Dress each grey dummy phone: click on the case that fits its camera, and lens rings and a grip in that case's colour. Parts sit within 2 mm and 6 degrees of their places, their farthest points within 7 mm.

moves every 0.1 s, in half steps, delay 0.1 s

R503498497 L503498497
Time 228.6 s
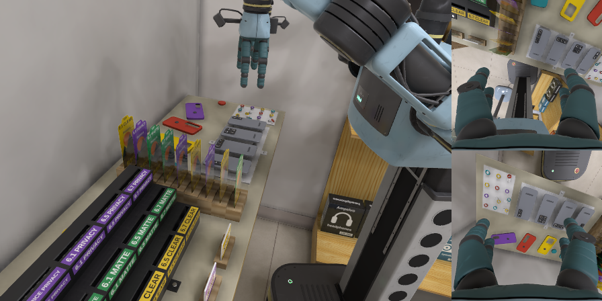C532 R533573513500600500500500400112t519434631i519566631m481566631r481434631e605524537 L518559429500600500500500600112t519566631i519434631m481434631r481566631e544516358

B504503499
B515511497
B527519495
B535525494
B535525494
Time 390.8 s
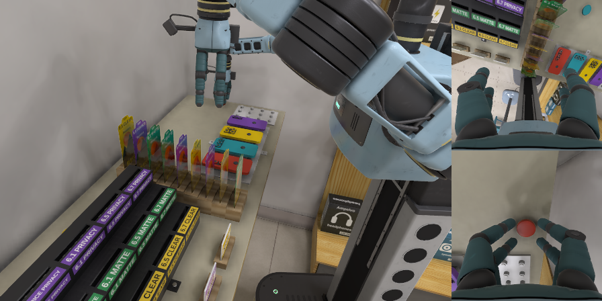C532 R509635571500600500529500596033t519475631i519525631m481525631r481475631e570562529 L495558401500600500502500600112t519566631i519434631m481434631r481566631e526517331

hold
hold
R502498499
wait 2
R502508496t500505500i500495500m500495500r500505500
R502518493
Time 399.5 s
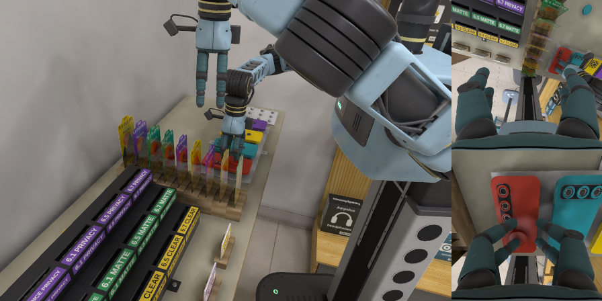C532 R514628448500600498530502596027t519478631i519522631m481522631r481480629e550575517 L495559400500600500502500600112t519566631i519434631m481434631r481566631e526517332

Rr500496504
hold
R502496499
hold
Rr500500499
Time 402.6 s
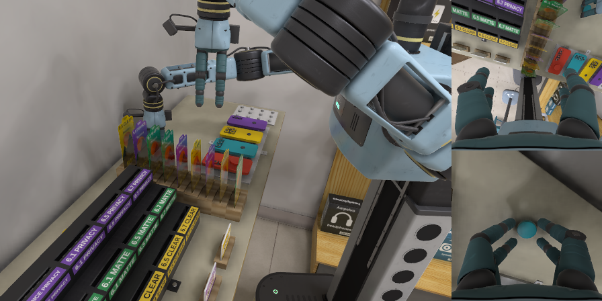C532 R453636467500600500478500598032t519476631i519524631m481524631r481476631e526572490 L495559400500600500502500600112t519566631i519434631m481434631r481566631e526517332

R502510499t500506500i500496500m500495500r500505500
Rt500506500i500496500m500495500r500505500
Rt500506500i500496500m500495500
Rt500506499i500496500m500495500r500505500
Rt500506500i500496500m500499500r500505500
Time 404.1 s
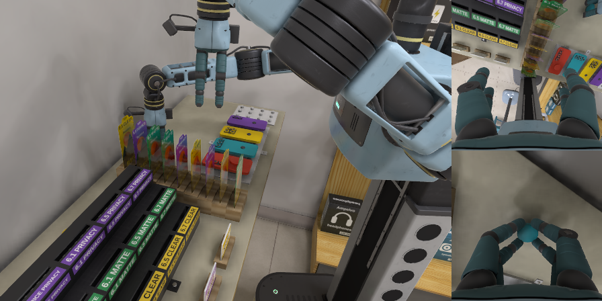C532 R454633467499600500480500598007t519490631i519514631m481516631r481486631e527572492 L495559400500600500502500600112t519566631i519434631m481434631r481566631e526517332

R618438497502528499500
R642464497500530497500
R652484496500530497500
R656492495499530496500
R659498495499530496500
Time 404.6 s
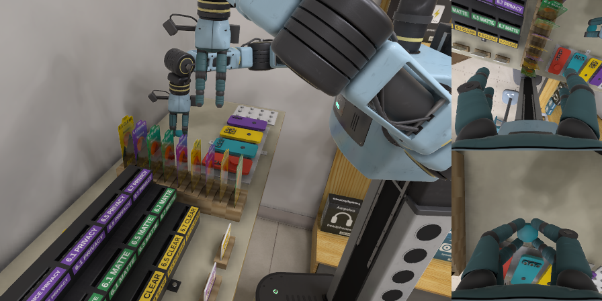C532 R475621466498600500498500600007t519490631i519514631m481516631r481486631e539570510 L495558401500600500502500600112t519566631i519434631m481434631r481566631e526517332

R659500496499530496500
R659500496499530496500
R655502494500530497500
R648504495500528497500
R624510494500524497500
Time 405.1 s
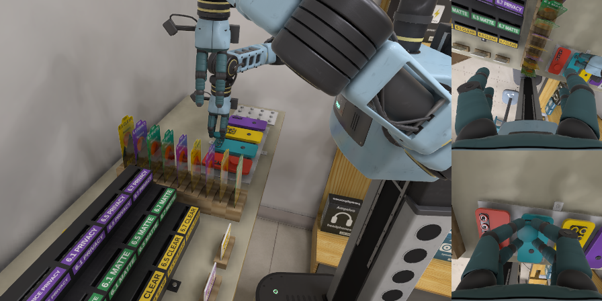C532 R503621466499600500516500599007t519490631i519514631m481516631r481486631e557567523 L495558401500600500502500600112t519566631i519434631m481434631r481566631e526517332

R595516495499518496500
R560514496
hold
R514504498
hold
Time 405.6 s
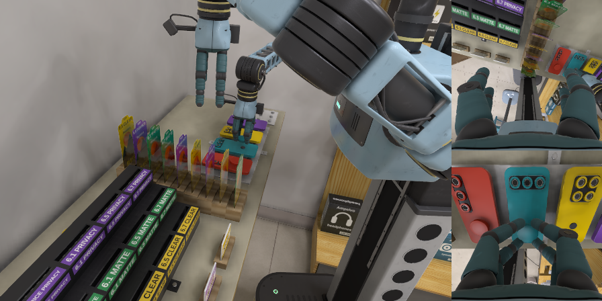C532 R523624466500600500529500596007t519490631i519514631m481516631r481486631e567564528 L495558401500600500502500600112t519566631i519434631m481434631r481566631e526517332

hold
R503498497
R502500499
R500510497
R502522496
R502528496
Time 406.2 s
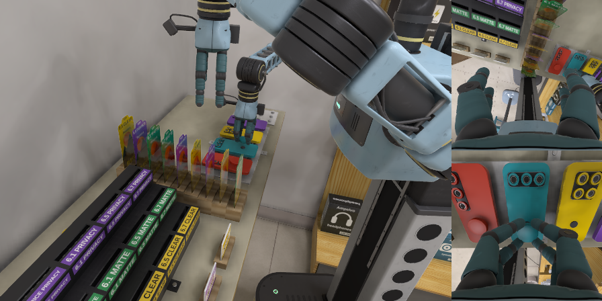C532 R524624465500600500530500596007t519490631i519514631m481516631r481486631e567564528 L495558401500600500502500600112t519566631i519434631m481434631r481566631e526517332

R502528496
R503524497
R502520499
R502514499
hold
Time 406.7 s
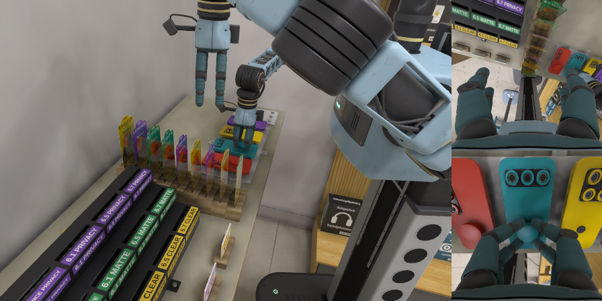C532 R523630465500600500529500596007t519490631i519514630m481516631r481487630e567566527 L495559401500600500502500600112t519566631i519434631m481434631r481566631e526517332

hold
hold
R502504499r500507498
R502502499t500500499i500497499m500494498r500503499
R502500499t500493500i500503500m500501499r500497500
R502498499t499488501i500507501m500505501r500492501
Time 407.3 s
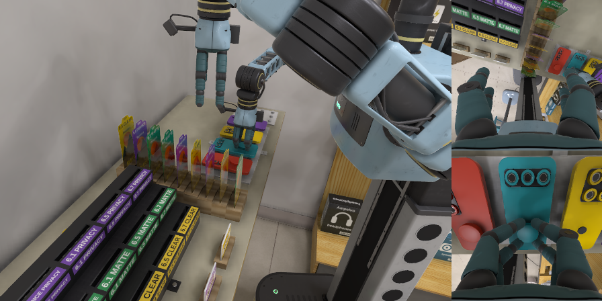C532 R523630465500600500529500596007t519491630i519514630m481516631r481487630e567566527 L495559400500600500502500600112t519566631i519434631m481434631r481566631e526517332

R502492499t499489501i500508501m500506501r500492501
R502484499t499492501i500508501m500506501r500492501
R501476502t500497500i500504500m500503500r500496500
R500476503i500501500r500499500
R501482502
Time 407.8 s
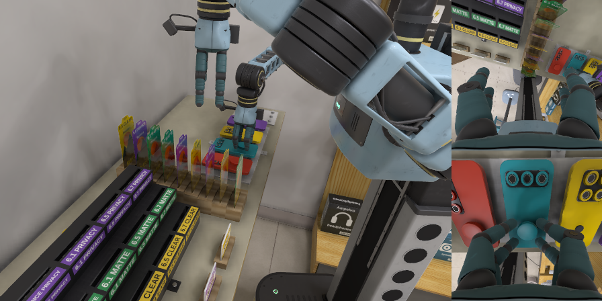C532 R523628465500600500530500596028t518478631i519523631m481522631r481478631e567565528 L495559401500600500502500600112t519566631i519434631m481434631r481566631e526517332

Ri500499500m500499500
hold
R502498499
R502498499
hold
R500498500
R498498507
R493498516
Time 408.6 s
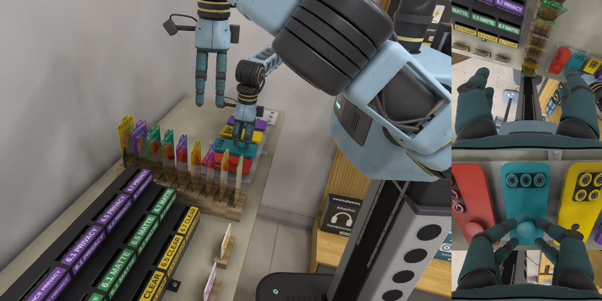C532 R523626466500600500529500596027t518478631i519522631m481521631r481478631e567564528 L495558401500600500502500600112t519566631i519434631m481434631r481566631e526517332

R491500526
R489502530
R492504525
R494508518
R498514510
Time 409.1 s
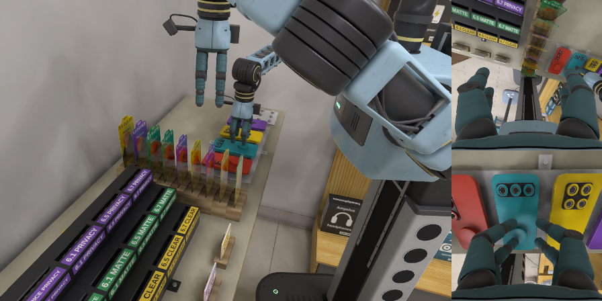C532 R521626471500600500529500596027t518478631i519522631m481521631r481478631e570563529 L495558401500600500502500600112t519566631i519434631m481434631r481566631e526517332

R500522503
R501526502501500502500
R500528503
R501526504
R500520506r500498503
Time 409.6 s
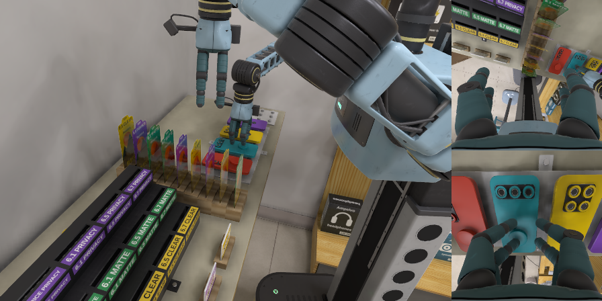C532 R521628471500600498529502596027t518478631i519522631m481521631r481481628e571562529 L496558400500600500502500600112t519566631i519434631m481434631r481566631e526517332

R501504507r500497504
R501490507r500496505
R502486506r500496505
hold
hold
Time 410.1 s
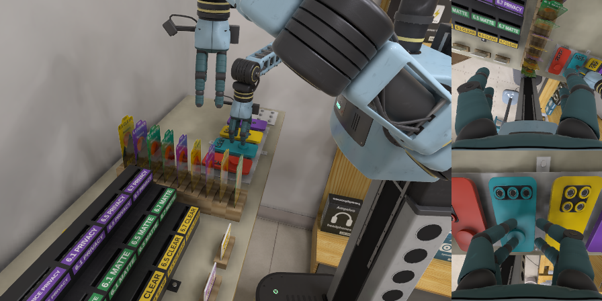C532 R521627472500600499529501596027t518478631i519522631m481521631r481477632e571562529 L495559401500600500502500600112t519566631i519434631m481434631r481566631e526517332

R503496497
Rr500501499
Rr500502498
R502496499t500495500i500505500m500506500r500496498
R502482499t500484500i500516500m500517500r500485499
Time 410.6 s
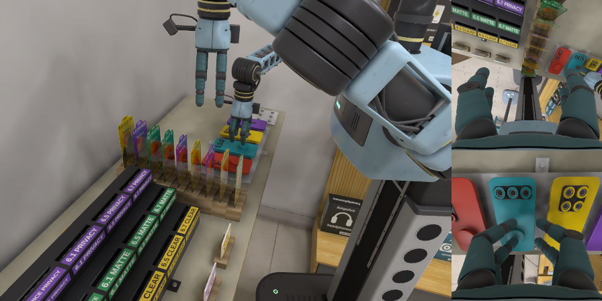C532 R521626472500600500529500596028t518478631i519522631m481521631r481478632e571562529 L495558401500600500502500600112t519566631i519434631m481434631r481566631e526517332

R502464499i500516500
R504440507
R505422522
R508414543
R511412565
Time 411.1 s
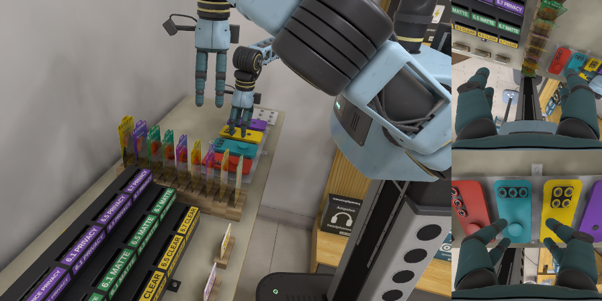C532 R521617474499600500529500596059t518462631i519537631m481537631r481463632e572559530 L495559400500600500502500600112t519566631i519434631m481434631r481566631e526517332

R514418581
R514424588
R514436581
R512448569e554474499
R506466544e534490500
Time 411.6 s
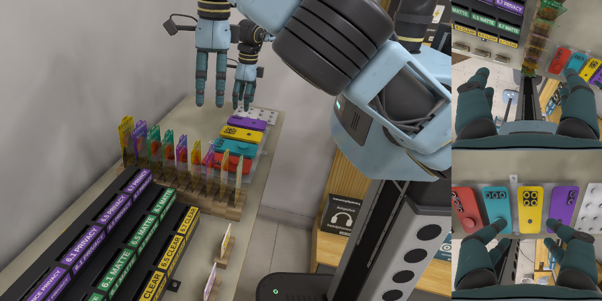C532 R523602490499600500529500596059t518462631i519538631m481538631r481463631e587549531 L495558401500600500502500600112t519566631i519434631m481434631r481566631e526517332

R504482523
R504494507
hold
hold
hold
R475496495
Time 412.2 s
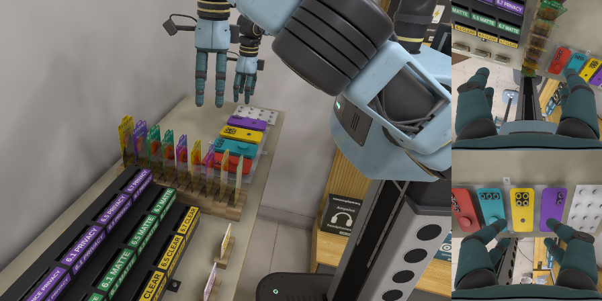C532 R524599494500600500529500596059t518462631i519538631m481538631r481463631e591547531 L495559401500600500502500600112t519566631i519434631m481434631r481566631e526517332

R445496494
R408494491
R386494490
R371492487
R365490487
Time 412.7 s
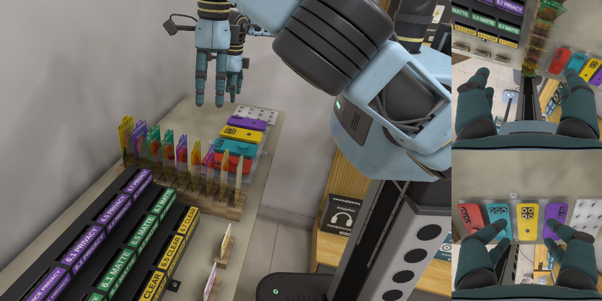C532 R509598494500600500529500596059t518462631i519538631m481538631r481463631e578553531 L495559401500600500502500600112t519566631i519434631m481434631r481566631e526517332

R364490485
R366490485e377524445
R379492485
R397492488
R434494491
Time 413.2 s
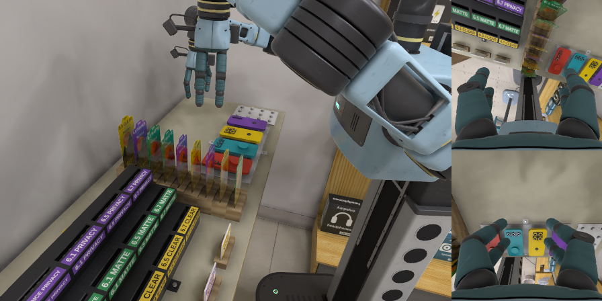C532 R483597491501600499530500596059t518462631i519538631m481538631r481463631e552561522 L495559401500600500502500600112t519566631i519434631m481434631r481566631e526517332

R466496495
R487496498
hold
hold
hold
hold
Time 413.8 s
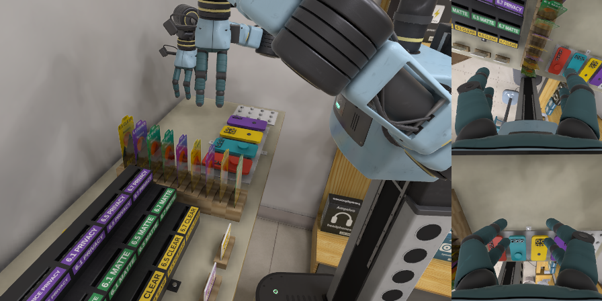C532 R476596491500600500529500596059t518462631i519538631m481538631r481463631e545561518 L495558401500600500502500600112t519566631i519434631m481434631r481566631e526517332

hold
B501499497
B503496487
B505491474
B508486461
B510482449
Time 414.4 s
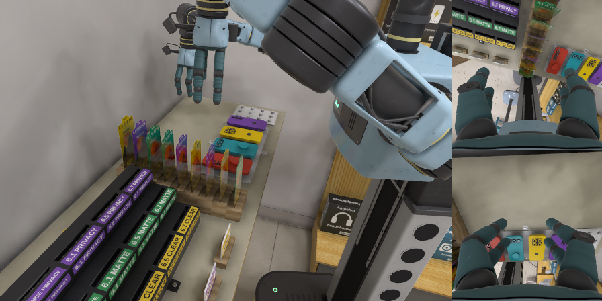C532 R479596497500600501533499594059t518462631i519538631m481538631r481463631e549561522 L494558406500600500506500600112t519566631i519434631m481434631r481566631e522517337

B512479439
B513476433
B513475429
B513474427
B514475428
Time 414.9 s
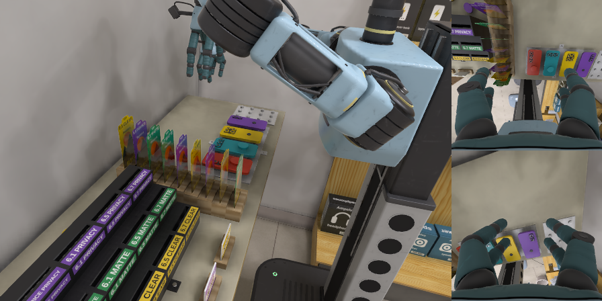C532 R498596536500600500554500584059t518462631i519538631m481538631r481463631e572561543 L492559444500600500529500596112t519566631i519434631m481434631r481566631e503517369

B513476432
B512479438
B510482447
B508486458
B506490471
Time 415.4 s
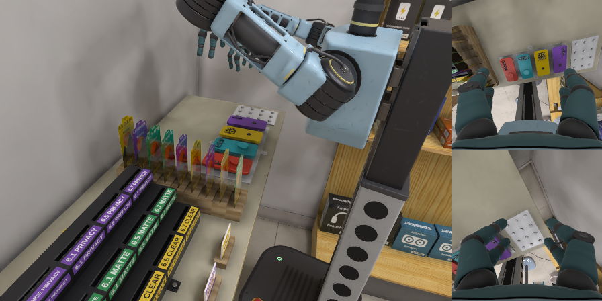C532 R528596571500600500573500568059t518462631i519538631m481538631r481463631e602561559 L500559483500600499552500586112t519566631i519434631m481434631r481566631e492517407

B503494485
hold
hold
hold
hold
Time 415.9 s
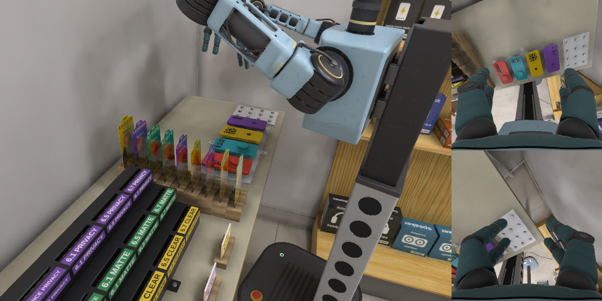C532 R536596577500600500577500564059t518462631i519538631m481538631r481463631e609561562 L503558491500600500556500583112t519566631i519434631m481434631r481566631e491517416

hold
L487502480500498500500t500494500i500506500m500506500r500494500
L470506454500492500500t500488500i500512500m500512500r500488500
L448510422500482500500t500488500i500512500m500512500r500488500
L431514403500474500500t500489500i500511500m500511500r500489500
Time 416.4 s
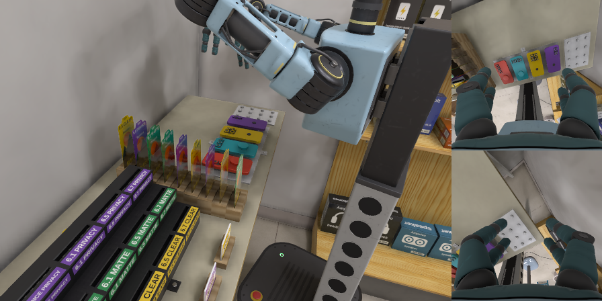C532 R537596577500600500577500564059t518462631i519538631m481538631r481463631e609561562 L501559489500600500555500583106t519560631i519439631m481439631r481561631e490518414

L422516390500466500500t500489500i500511500m500511500r500489500
L418518382500462500500t500489500i500511500m500511500r500489500
L417518380500460500500t500489500i500511500m500511500r500489500e488526386
L415518377498460499500t500489500i500511500m500511500r500489500e495528388
L415518377498460499500t500489500i500511500m500511500r500489500e502532394
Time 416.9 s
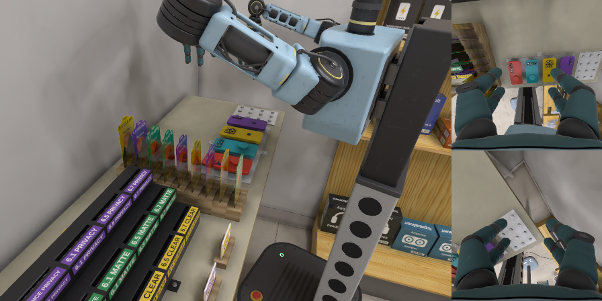C532 R536596577500600500577500564059t518462631i519538631m481538631r481463631e609561562 L486562468500600501536499593072t519543631i519455631m481455631r481545631e485522393

L415520377498460499500t500489500i500511500m500511500r500489500e508536400
L415520377498460501500t500488500i500512500m500512500r500488500
L415518377498460501500t500495500i500511500m500511500r500489500
L415518377498460501500t500495500i500505500m500505500r500495500
L415518379499460502500t500498499i500502499m500502499r500498499
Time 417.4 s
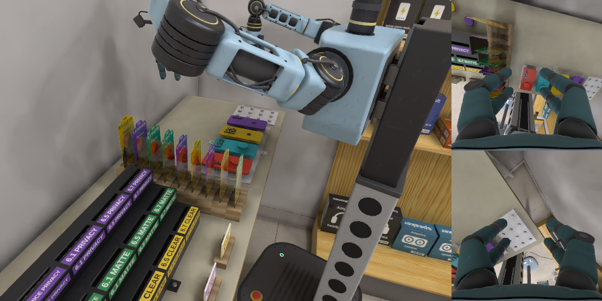C532 R536596577500600500577500564059t518462631i519538631m481538631r481463631e609561562 L469566445500600500509499600040t519527631i519471632m481471632r481529632e486530372

L413520378498460501500t500493498i500507498m500507498r500493498
L413520377498460499500t500499500i500502500m500502500r500498500
L415520377498460499500
L415518377498460501500e520524460
L415520377498460501500e518518468
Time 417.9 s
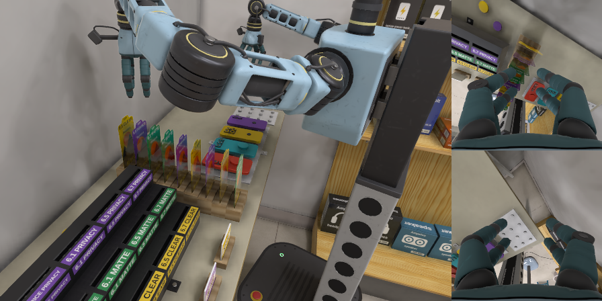C532 R536596577500600500577500564059t518462631i519538631m481538631r481463631e609561562 L452570421501600501482499598032t519524631i519476631m481476631r481525631e491538359

L415522379498460501500
L416530382499460502500
L417540384498460501500
L422556390498460501500
L427572395498458501500
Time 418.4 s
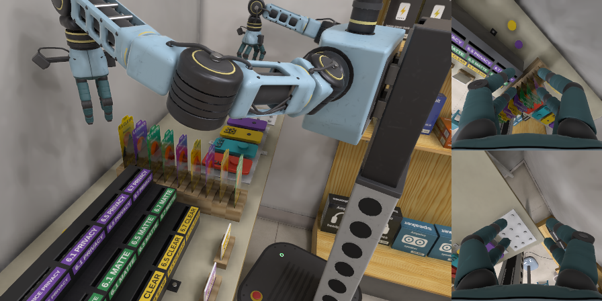C532 R536596577500600500577500564059t518462631i519538631m481538631r481463631e609560562 L435575398501600501456500590034t519525631i519475631m481475631r481525631e493542354

L436592406497458503500
L446608420497460503500
L458622438499464504500
L468632453499468502500
L480638469499478502500
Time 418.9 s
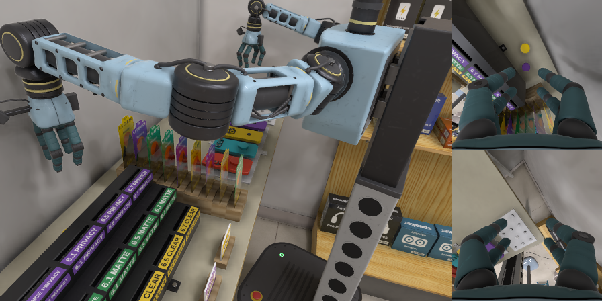C532 R536596577500600500577500564059t518462631i519538631m481538631r481463631e609560562 L422594380501600500433501574034t519525631i519475631m481475631r481525631e493546353

L489644480
L495642490499494504500e489522517
L499636496
L502616499
L502592499
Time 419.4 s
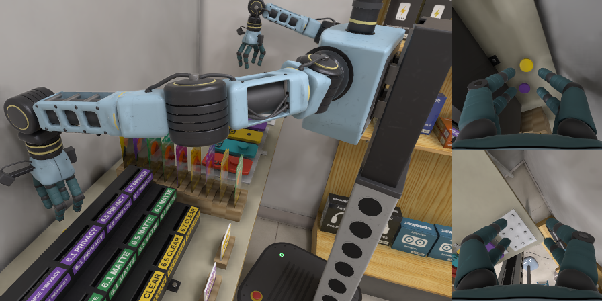C532 R536596577500600500577500564059t518462631i519538631m481538631r481463631e609560562 L419622376501600500426501567034t519525631i519475631m481475631r481525631e491551356

L502558499
hold
L502510501
hold
hold
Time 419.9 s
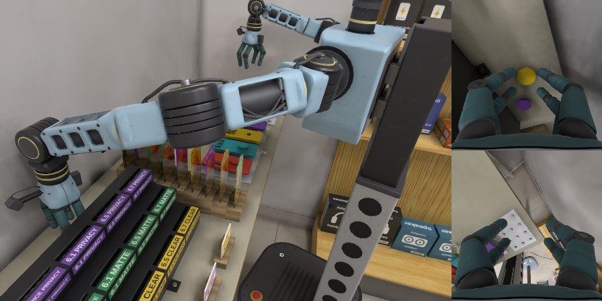C532 R536596577500600500577500564059t518462631i519538631m481538631r481463631e609560562 L419634376500600500426500567034t519525631i519475631m481475631r481525631e489554358

hold
hold
hold
L504498501
L503498503
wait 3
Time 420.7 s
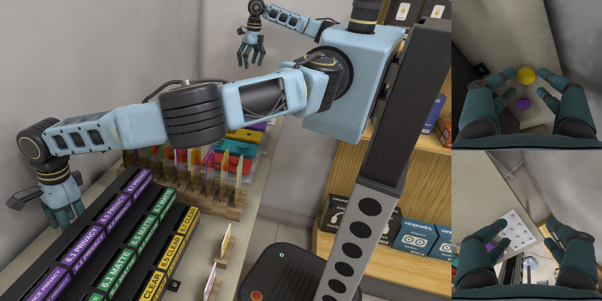C532 R536596577500600500577500564059t518462631i519538631m481538631r481463631e609560562 L419634376500600500426500567034t519525631i519475631m481475631r481525631e489554358

hold
L502504499
L502512499
L502520499
L502522499
L502518499
L502512499500500500500
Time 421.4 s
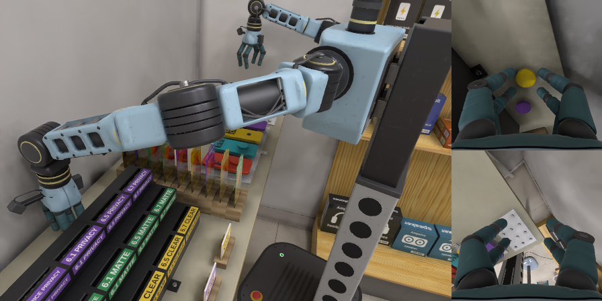C532 R536596577500600500577500564059t518462631i519538631m481538631r481463631e609560562 L419637376500600500426500567034t519525631i519475631m481475631r481525631e489555359

L502506501
hold
hold
hold
Lt500495500i500506500m500506500r500494500
hold
